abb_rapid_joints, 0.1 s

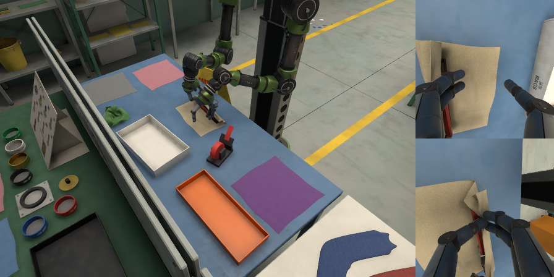R joints -23 5 112 -8 -102 -155, 418 -65 55, -40 3 -92, -91 8 40, 0, tips 0 -4 142, 12 5 144, -12 6 144. L joints -23 -6 119 -18 -61 -159, 508 82 61, 24 -2 -97, 97 -6 24, 69, tips 0 43 145, 12 -43 147, -12 -43 147. Torso joints 598. Base. Camera 1062 915 944, -40 -57 -72, -80 60 -3
T_ROB_R: MoveAbsJ [-23.1,4.9,111.6,-7.7,-101.9,-154.8], vmax, fine, tool0;
T_ROB_R: g_MoveTo 0.0;
T_ROB_R: Set_thumb [0.0,-4.4,141.9];
T_ROB_R: Set_index [11.5,5.4,143.9];
T_ROB_R: Set_middle [-11.5,5.8,144.2];
T_ROB_L: MoveAbsJ [-23.3,-5.7,118.6,-18.0,-61.5,-159.4], vmax, fine, tool0;
T_ROB_L: g_MoveTo 68.9;
T_ROB_L: Set_thumb [0.0,43.4,145.4];
T_ROB_L: Set_index [11.5,-42.5,146.7];
T_ROB_L: Set_middle [-11.5,-42.5,146.5];
Set_torso [597.7];
Set_base [0.0,0.0,0.0];

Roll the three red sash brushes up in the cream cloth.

T_ROB_R: g_MoveTo 0.3;
T_ROB_R: Set_thumb [0.0,8.2,135.2];
T_ROB_R: Set_index [11.5,-4.9,139.4];
T_ROB_R: Set_middle [-11.5,-5.2,138.9];
T_ROB_L: MoveAbsJ [-22.2,-2.7,118.7,-15.6,-69.1,-161.2], vmax, fine, tool0;
T_ROB_L: g_MoveTo 60.9;
T_ROB_L: Set_thumb [0.0,40.4,145.4];
T_ROB_L: Set_index [11.5,-39.5,146.7];
T_ROB_L: Set_middle [-11.5,-39.5,146.5];
Set_base [0.0,0.2,0.0];
